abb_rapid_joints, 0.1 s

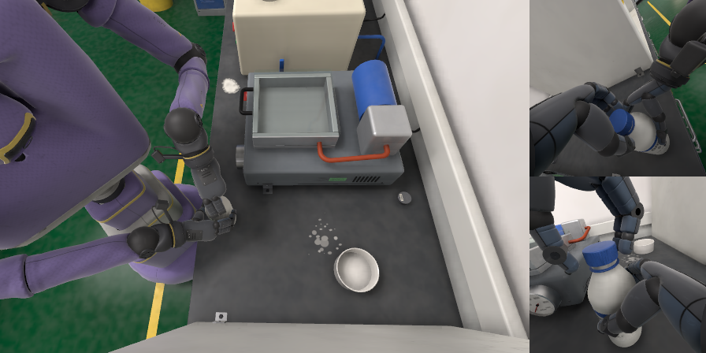R joints 49 -6 -99 53 -144 3 -96, 392 214 85, -31 72 -62, 91 41 1, 61, tips 17 2 106, 26 79 107, 7 79 107. L joints 4 34 -22 126 21 -75 20, 390 218 169, 0 1 -100, -95 31 0, 47, tips 17 -9 105, 26 -71 107, 7 -71 107. Torso joints 481. Camera 645 173 754, -32 28 -90, 70 71 -3
T_ROB_R: MoveAbsJ [49.3,-6.1,-99.1,53.3,-143.6,3.4,-96.4], vmax, fine, tool0;
T_ROB_R: g_MoveTo 61.2;
T_ROB_R: Set_thumb [16.9,2.4,106.0];
T_ROB_R: Set_index [26.3,79.2,106.6];
T_ROB_R: Set_middle [7.2,79.2,106.6];
T_ROB_L: MoveAbsJ [4.1,34.2,-22.3,125.8,21.4,-75.3,19.5], vmax, fine, tool0;
T_ROB_L: g_MoveTo 47.0;
T_ROB_L: Set_thumb [16.9,-8.9,105.4];
T_ROB_L: Set_index [26.3,-71.5,106.5];
T_ROB_L: Set_middle [7.2,-71.5,106.5];
Set_torso [480.8];

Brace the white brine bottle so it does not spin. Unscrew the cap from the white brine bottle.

T_ROB_R: MoveAbsJ [49.4,-6.1,-99.2,53.2,-143.6,3.4,-96.3], vmax, fine, tool0;
T_ROB_R: g_MoveTo 46.4;
T_ROB_R: Set_thumb [18.7,31.8,103.7];
T_ROB_R: Set_index [26.3,58.6,103.7];
T_ROB_R: Set_middle [7.2,67.6,105.8];
T_ROB_L: MoveAbsJ [10.1,42.8,-25.4,120.4,44.6,-66.6,-2.4], vmax, fine, tool0;
T_ROB_L: g_MoveTo 46.9;
T_ROB_L: Set_thumb [16.9,-9.0,105.4];
T_ROB_L: Set_index [26.3,-72.2,106.6];
T_ROB_L: Set_middle [7.2,-71.2,106.6];
